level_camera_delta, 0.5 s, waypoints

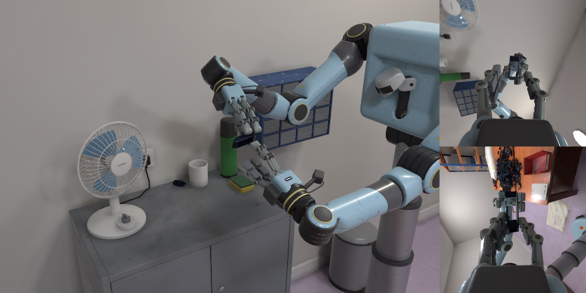R 69 395 959, 36 51 -78, -22 86 46, 25. L 72 421 901, -54 -36 76, 13 -93 -34, 48. Camera 870, -1 41 91, 100 1 0

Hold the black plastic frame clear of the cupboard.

R500500500500500500475 L474481528499499500500
